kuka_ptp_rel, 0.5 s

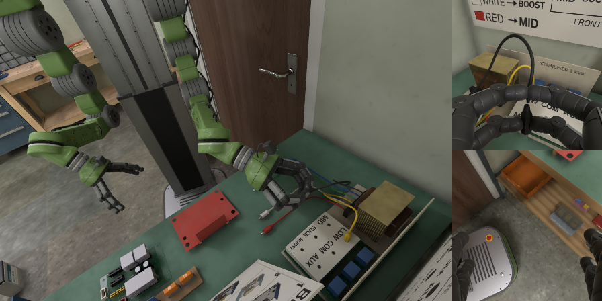R joints 9 -12 -5 134 86 -136 78, 365 -105 53, 18 52 -83, 92 -38 -4, 126, tips 18 -74 147, 18 74 147, -18 74 147, -18 -74 147. L joints 2 -13 47 66 111 60 -49, 641 375 131, 67 65 -37, 70 -72 0, 0, tips 18 7 131, 18 -6 131, -18 -11 129, -18 11 130. Torso joints 728. Base. Camera 889 209 560, -74 4 -67, 23 95 -19

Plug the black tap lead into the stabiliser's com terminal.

R: PTP_REL {A1 0.02, A2 -0.05, A3 0.00, A4 0.04, A5 0.00, A6 0.01, A7 -0.03}
L: PTP_REL {A1 3.75, A2 27.00, A3 -34.31, A4 -10.45, A5 -45.48, A6 -22.19, A7 55.93}
